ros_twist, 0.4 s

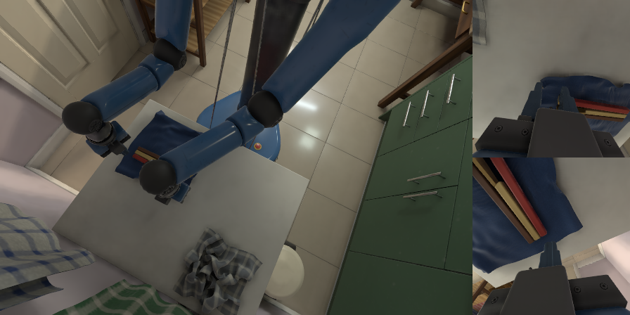R 539 -244 825, 0 0 -100, 95 -32 0, 0. L 577 -20 832, 0 0 -100, 0 -100 0, 33. Base. Camera 605 140 1521, -30 -6 -95, -45 89 8

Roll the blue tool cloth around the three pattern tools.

right_twist: {linear: {x: 0.031, y: 0.009, z: -0.002}, angular: {x: 0.00, y: 0.00, z: -0.68}}
right_gripper: {position: 0.010}
left_twist: {linear: {x: 0.005, y: -0.003, z: -0.014}, angular: {x: 0.00, y: 0.00, z: 0.00}}
left_gripper: {position: 0.034}
cmd_vel: {linear: {x: 0.000, y: 0.000}, angular: {z: 0.000}}
